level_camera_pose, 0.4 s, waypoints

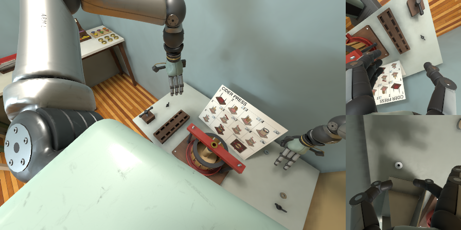R 626 677 183, -1 100 -1, -52 -1 -85, 41, tips 0 -31 129, 23 101 130, 0 27 131, -23 103 129. L 5 429 458, 1 100 0, -22 0 97, 95, tips 0 57 145, 23 -56 147, 0 -56 147, -23 -56 147. Base. Camera 801, 0 85 53, 100 0 0
R656669296499600499448499415041t500500500i500500500m500500500r500500500 L501607365501600500478500597095t500500500i500500500m500500500r500500500 B500500500

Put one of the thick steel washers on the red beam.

R656692299500600500450500413040t500502500i500502498m500501500r500499501 L501607364501600500478500597096
